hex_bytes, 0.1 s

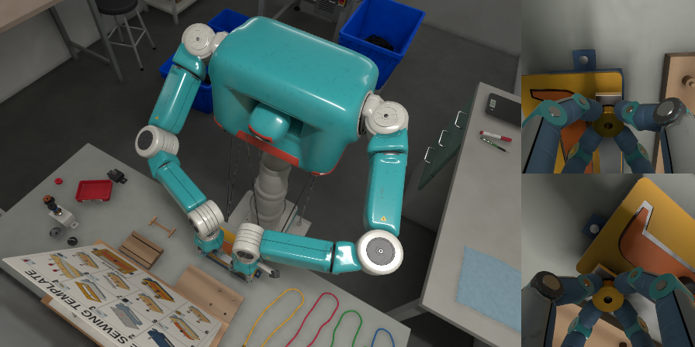R -81 936 338, 0 100 1, 79 1 -62, 17, tips 0 -16 122, 16 0 122, 0 15 122, -15 0 122. L 25 934 278, -1 100 0, 23 0 -97, 17, tips 0 16 122, 15 0 122, 0 -15 122, -15 0 122. Base. Camera 1855, 6 83 55, 100 -8 0

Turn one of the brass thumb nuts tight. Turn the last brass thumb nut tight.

7FE7FF8067FC7F5A87FB08008008008008008008008008008008008007FC7FD7FB8007FFA78FAD800800800800800800800800800800800800800800800
